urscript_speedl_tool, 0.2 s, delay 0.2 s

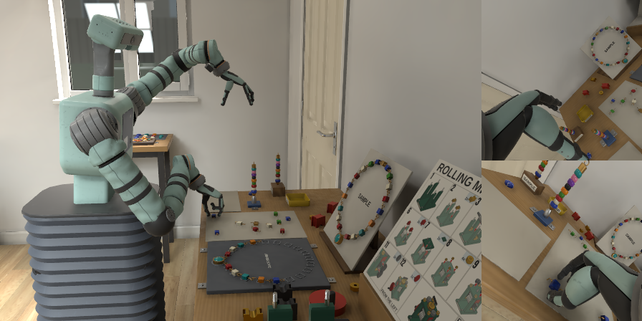R -101 552 1429, 0 100 0, 100 0 -7, 13, tips 13 21 104, 13 58 105, 6 37 62. L -15 175 1525, 0 100 0, -100 0 -8, 81, tips 13 10 103, 18 -89 104, 3 -90 105. Base. Camera 567, 0 24 97, 100 1 0

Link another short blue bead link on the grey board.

speedl(in_tool([0.000, 0.000, 0.000, 0.00, 0.00, 0.00]), a=5) # right
rq_move(232) # right
set_thumb([0.000, 0.021, 0.000]) # right
set_index([0.000, -0.015, 0.000]) # right
set_middle([0.000, 0.000, 0.000]) # right
speedl(in_tool([0.000, 0.000, 0.000, 0.00, 0.00, 0.00]), a=5) # left
rq_move(0) # left
set_thumb([0.000, 0.000, 0.000]) # left
set_index([0.000, 0.000, 0.000]) # left
set_middle([0.000, 0.000, 0.000]) # left
set_base([0.000, 0.000, 0.00])
